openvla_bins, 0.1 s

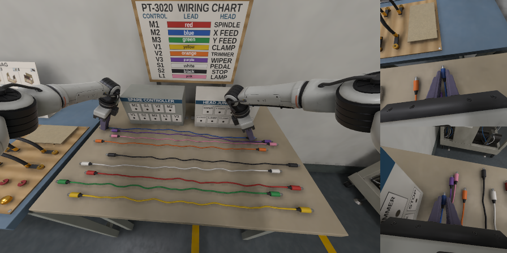R 297 48 621, 51 63 59, -3 70 -72, 14. L -455 -1 674, -50 61 62, 5 -69 72, 14. Base. Head 3 44. Camera 486, 0 -72 -69

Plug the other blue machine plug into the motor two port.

126 125 123 128 124 124 0 128 122 121 128 132 132 0 128 128 128 128 128
